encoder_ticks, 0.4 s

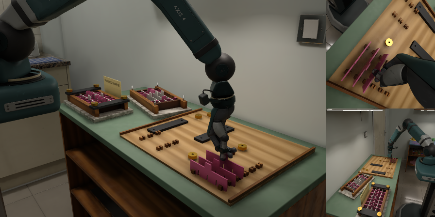R joints 41 51 91 30 -123, 469 -405 882, 0 -67 -74, 18 73 -66, 0, tips 37 58 115, 20 45 118, 5 40 110. Torso joints 703. Base. Camera -95 -826 1254, 58 74 -33, 78 -62 -1
2515,2629,3083,2388,646,0,37,58,115,20,45,118,5,40,110,703,0,0,2048

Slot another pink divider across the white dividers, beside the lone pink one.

2516,2582,3094,2424,645,0,32,59,115,21,45,118,5,40,110,703,0,0,2048
